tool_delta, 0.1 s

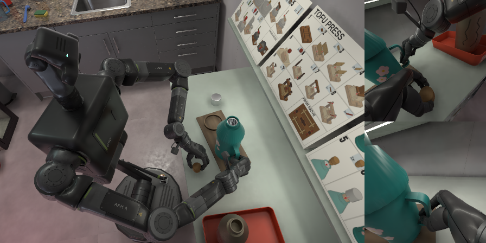R 191 954 453, -12 71 70, 98 0 17, 0, tips 14 39 123, 23 47 124, 6 49 125, -10 41 61, -21 40 55. L 6 968 417, -4 94 -34, -99 0 12, 35, tips 15 -20 124, 24 -69 125, 6 -71 125, -9 -40 62, -21 -40 56. Base. Camera 1849, -5 82 58, 100 7 0

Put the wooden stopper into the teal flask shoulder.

R500500500t500504499i501502500m500499499r500500500l500500500 L507493448502500495485t501489498i499505499m500507498r500500498l500500499 B500500500
